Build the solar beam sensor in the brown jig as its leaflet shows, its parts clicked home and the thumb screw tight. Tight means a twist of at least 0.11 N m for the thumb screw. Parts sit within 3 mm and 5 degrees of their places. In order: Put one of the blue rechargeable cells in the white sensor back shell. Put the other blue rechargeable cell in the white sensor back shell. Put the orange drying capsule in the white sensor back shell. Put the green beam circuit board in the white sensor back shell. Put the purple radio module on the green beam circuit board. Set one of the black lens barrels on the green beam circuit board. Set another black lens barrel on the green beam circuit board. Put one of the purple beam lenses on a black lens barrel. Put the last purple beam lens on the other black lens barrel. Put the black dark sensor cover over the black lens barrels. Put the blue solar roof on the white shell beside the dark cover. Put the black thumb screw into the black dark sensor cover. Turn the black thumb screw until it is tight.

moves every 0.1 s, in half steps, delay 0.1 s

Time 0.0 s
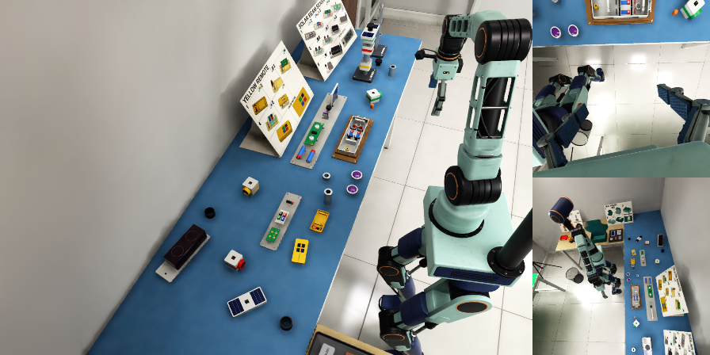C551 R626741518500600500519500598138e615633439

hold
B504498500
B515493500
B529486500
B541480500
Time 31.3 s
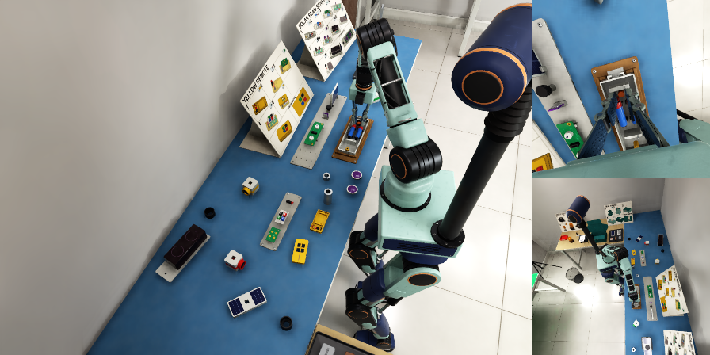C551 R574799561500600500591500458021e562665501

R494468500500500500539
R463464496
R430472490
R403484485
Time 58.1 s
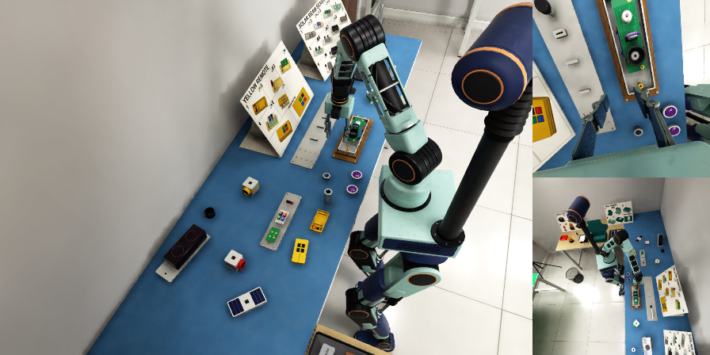C551 R544789530500600501591500458056e548649478

R398500440
R398500440499500501500
R398502440
R398500440
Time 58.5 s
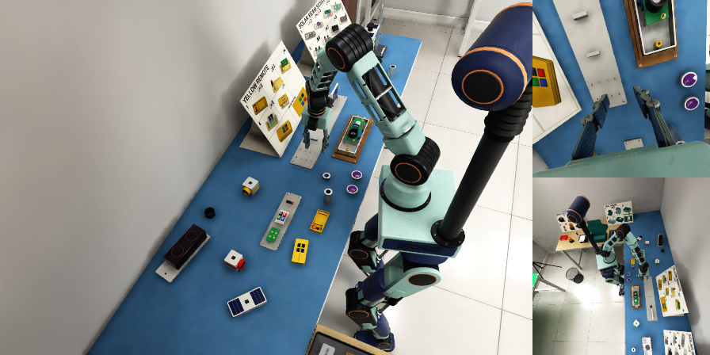C551 R519789516500600500591500458056e536649465

R398500440
R398500440
R398500440
R401500439
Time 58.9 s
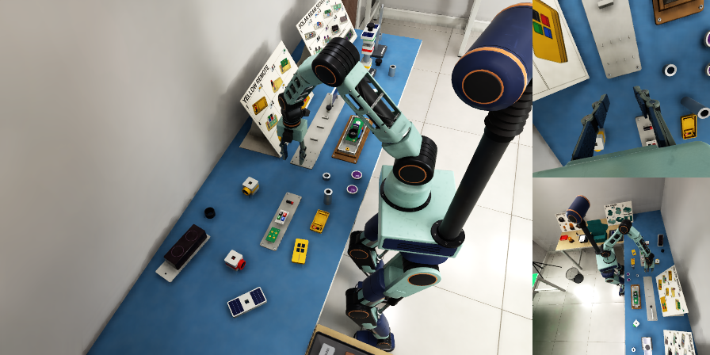C551 R497789503501600500591500458056e527652454

R398500440
R398500440
R401500439
R401500439
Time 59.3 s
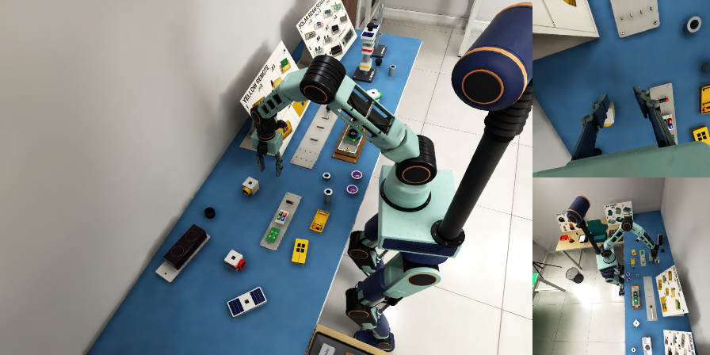C551 R475789490501600500591500458056e518657445

R400500441
R398500440
R401500439
R401500439
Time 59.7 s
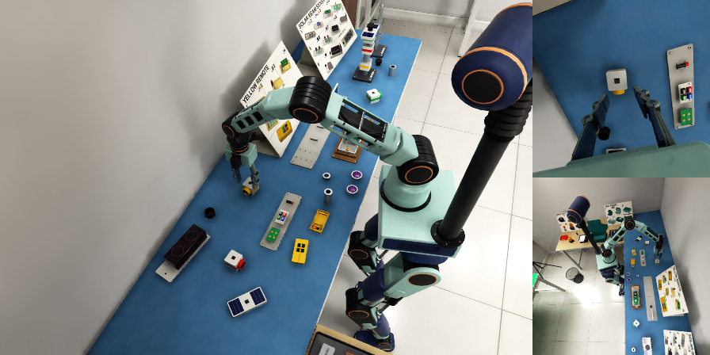C551 R452789477501600500591499458056e510666437

R400500441
R402502441
R411504446
R429508457
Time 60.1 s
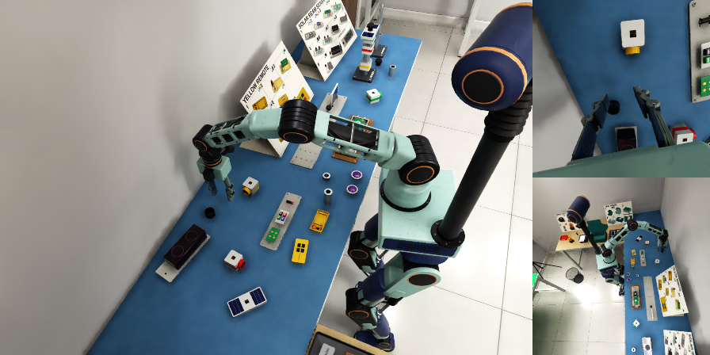C551 R431789464501600500591499458056e502679432

R449512473
R471516484
R487512494
hold
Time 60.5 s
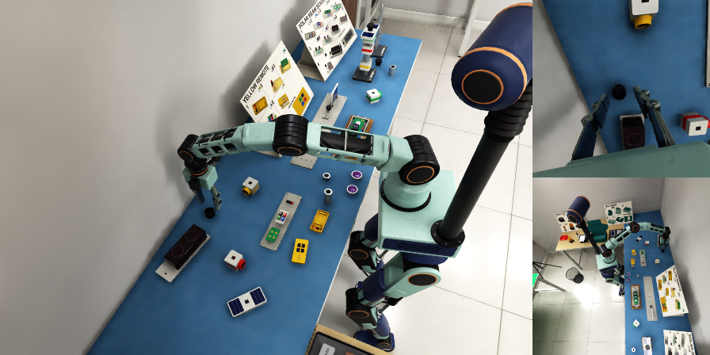C551 R424792460501600500591500458056e499687432

hold
hold
hold
R491524498
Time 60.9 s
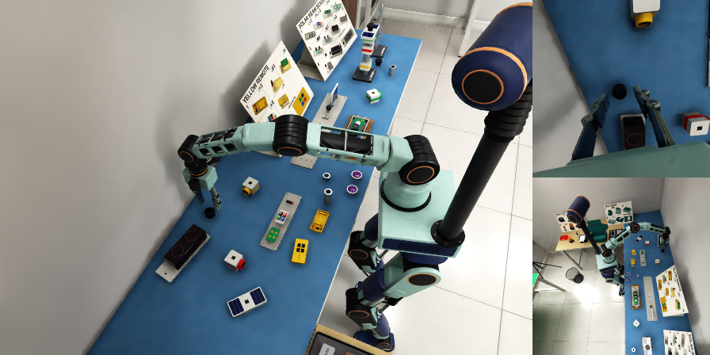C551 R424792460500600500591500458056e499687432

R484546496
R489548498
R496532499499500501500
R501522499
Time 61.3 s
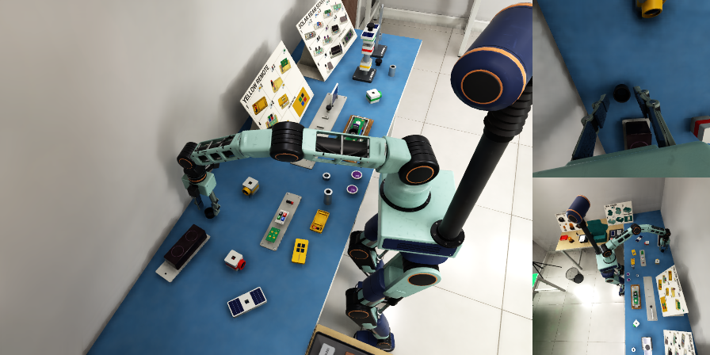C551 R421801460500600500591500458056e497694433

R500516500
R499510499
R499504499
hold
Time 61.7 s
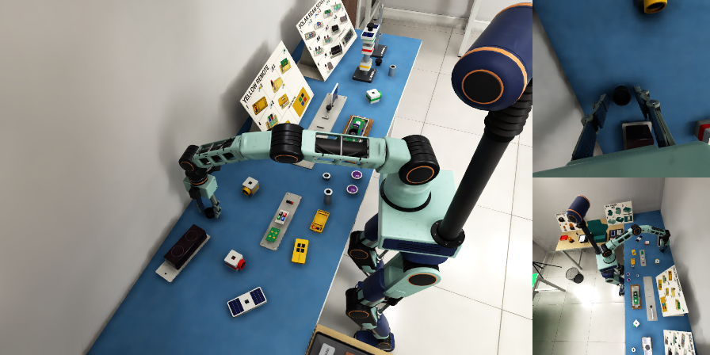C551 R421803460500600500591500458056e497695433

R500500500500500500470
hold
hold
hold
hold
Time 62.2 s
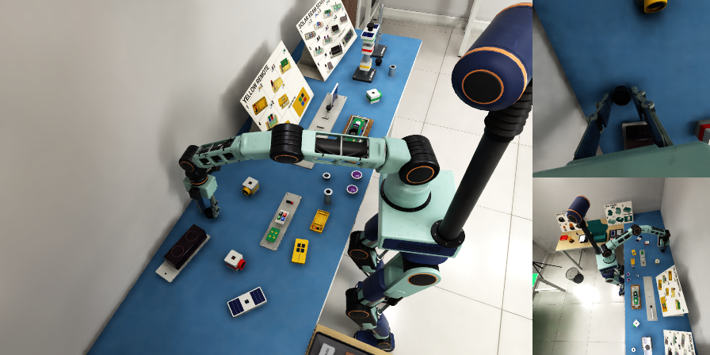C551 R421803460500600500591500458037e497695433

hold
hold
hold
R500492500
R500480500
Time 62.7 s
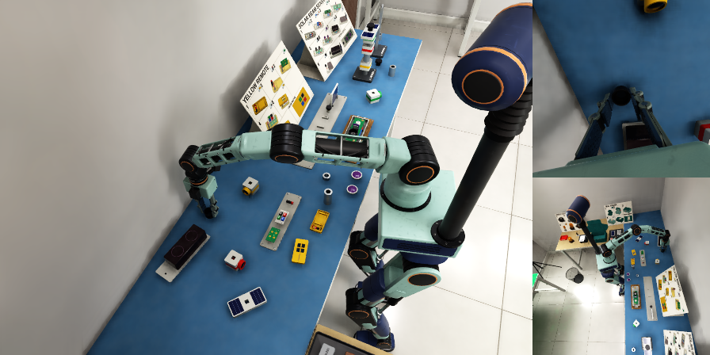C551 R421803460500600500591500458037e497695433

R501448501
R507418504
R533412520
R560430541
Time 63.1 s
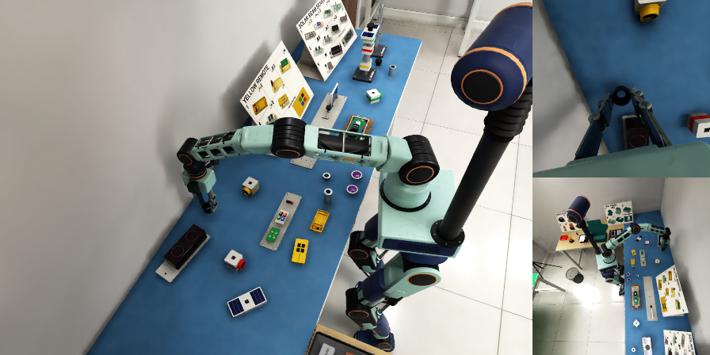C551 R423790460499600500591501458037e501683433

R582460559
R596486566
R601500568
R601500568
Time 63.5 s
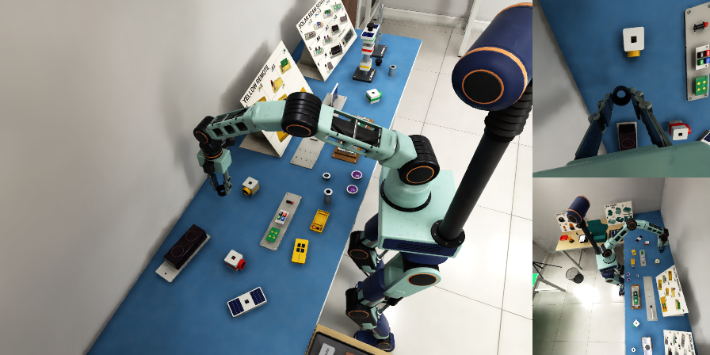C551 R442782473499600499591501458037e510667436

R602500569
R601500570
R601500570
R602500569
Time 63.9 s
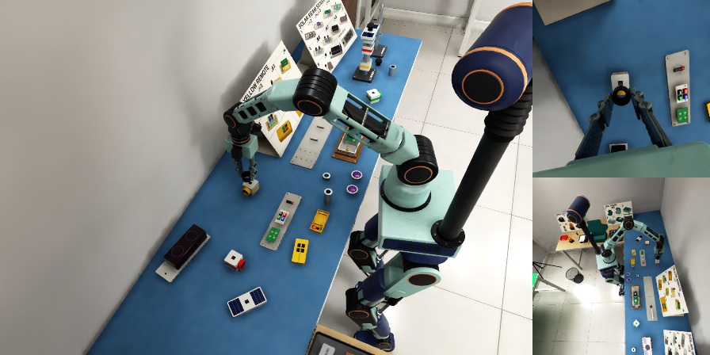C551 R464783488499600500591501458037e518657444

R601500568
R601500568
R602500569
R599500569
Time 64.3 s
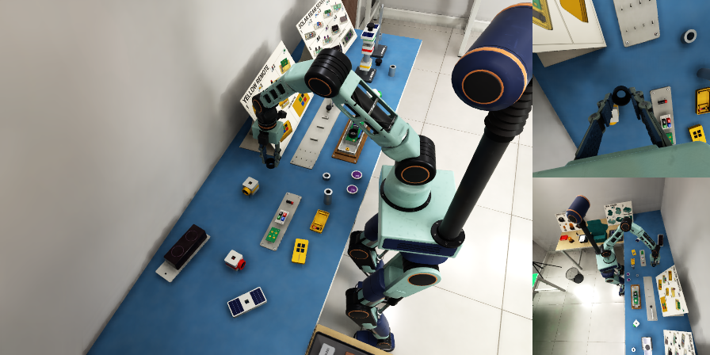C551 R486782502499600499591501458037e527651453

R601500568
R602500569
R602500569
R599500569
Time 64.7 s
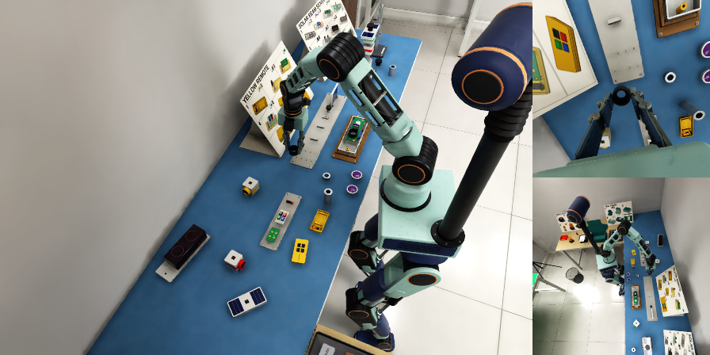C551 R509783517499600499591500458037e535648463

R598500568
R601500568
R601500568
R601500568501500499500
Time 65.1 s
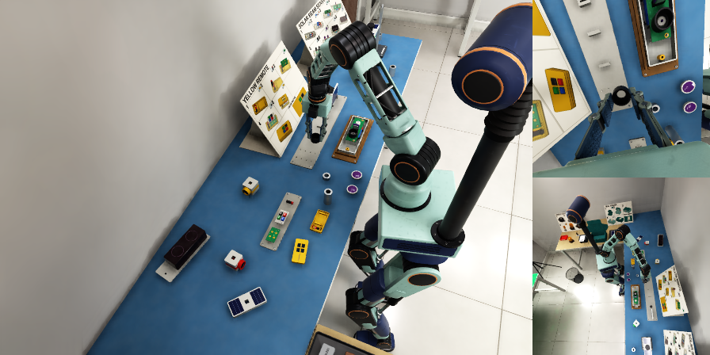C551 R531782531499600499591500458037e544649474

R602500569
R601498568
R599500566
R598502565
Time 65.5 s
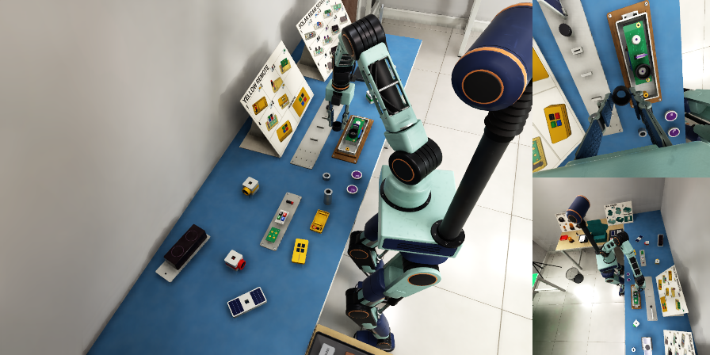C551 R554782546499600499591500458037e553651485

R588508558
R570516548
R545524530
R522526515
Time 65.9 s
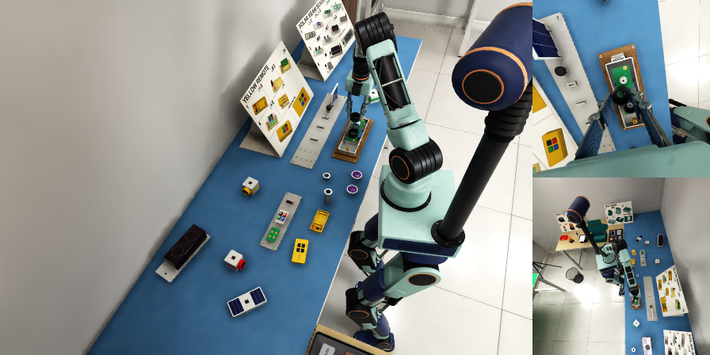C551 R571785557499600499591500458037e560657494

R506516505
R501506501
hold
hold
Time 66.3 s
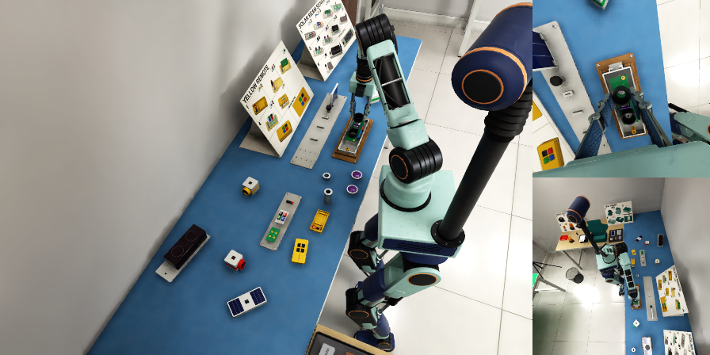C551 R573788559500600500591500458037e560658495

hold
R500508500
R501516501
R501518501
R500516500501502499500
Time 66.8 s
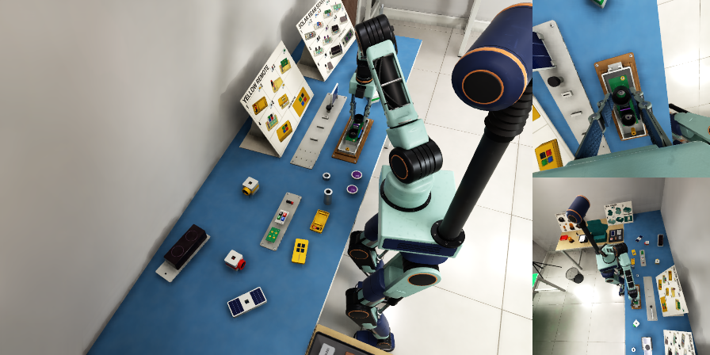C551 R573790559500600500591500458037e560660497

R500516500
R500516500500500500500
R500514500
R500510500
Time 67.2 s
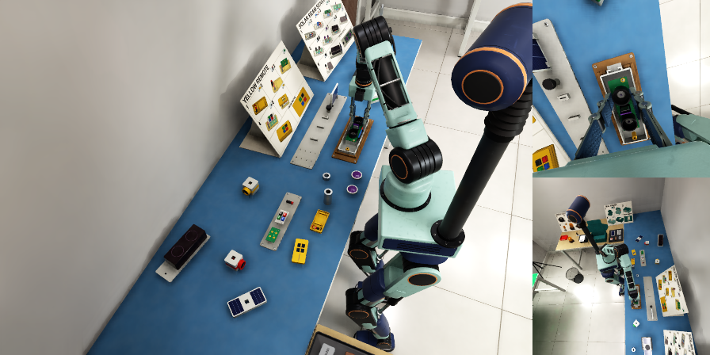C551 R573794559500600500591500457037e560662498

R500506500
hold
hold
R500504500
R500500500500500500510
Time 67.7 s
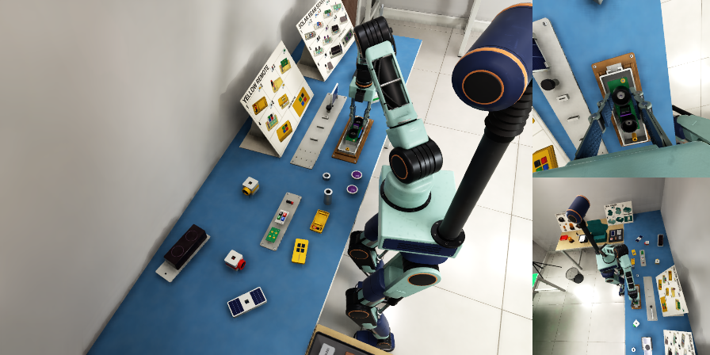C551 R573794559500600500591500457037e560662498

R500500500500500500509
hold
hold
R500496500
